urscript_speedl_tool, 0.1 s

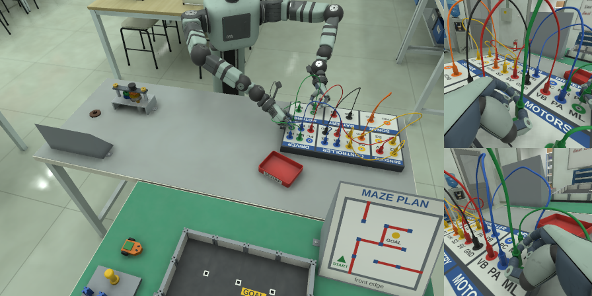R 259 855 941, 84 54 -4, -2 -4 -100, 2, tips 14 28 90, 15 48 91, 6 38 52, -8 37 46. L 359 856 1030, -59 59 -56, -69 0 73, 3, tips 15 -27 90, 17 -47 91, 6 -38 52, -8 -36 47. Base. Camera 925, -4 73 69, 100 5 0

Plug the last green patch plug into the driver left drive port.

speedl(in_tool([-0.022, 0.001, 0.009, 0.02, -0.03, 0.02]), a=5) # right
rq_move(255) # right
set_thumb([0.000, 0.000, 0.000]) # right
set_index([0.000, 0.000, 0.000]) # right
set_middle([0.000, 0.000, 0.000]) # right
set_ring([0.000, 0.000, 0.000]) # right
speedl(in_tool([-0.017, 0.001, 0.014, -0.09, -0.11, -0.12]), a=5) # left
rq_move(255) # left
set_thumb([0.000, 0.000, 0.000]) # left
set_index([0.000, 0.000, 0.000]) # left
set_middle([0.000, 0.000, 0.000]) # left
set_ring([0.000, 0.000, 0.000]) # left
set_base([0.000, 0.000, 0.00])
